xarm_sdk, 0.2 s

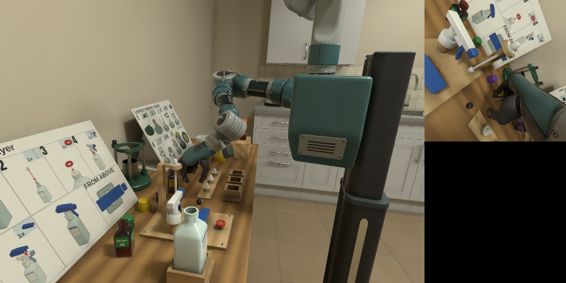R 391 63 82, 13 -26 -96, 90 45 0, 16, tips 15 25 124, 15 69 125, 6 44 74, -10 40 66, -21 39 59. Base. Camera 73 730 420, 35 -90 -27, -93 -37 3
arm.set_servo_cartesian([391.0, 62.8, 81.7, 179.8, 17.1, 116.4])
arm.set_gripper_position(144)
arm.move_thumb(15.2, 25.1, 124.3)
arm.move_index(15.3, 69.0, 125.2)
arm.move_middle(6.2, 43.7, 73.9)
arm.move_ring(-10.1, 40.1, 65.9)
arm.move_little(-21.5, 39.2, 59.5)
base.move(0.0, 0.0, 0.0)

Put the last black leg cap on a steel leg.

arm.set_servo_cartesian([370.3, 68.8, 51.8, 180.2, 19.1, 119.0])
arm.set_gripper_position(139)
arm.move_thumb(15.3, 25.2, 124.3)
arm.move_index(14.4, 69.4, 125.1)
arm.move_middle(6.2, 43.4, 73.7)
arm.move_ring(-10.2, 40.2, 65.2)
arm.move_little(-21.4, 39.4, 59.7)
base.move(-0.2, -0.1, 0.0)
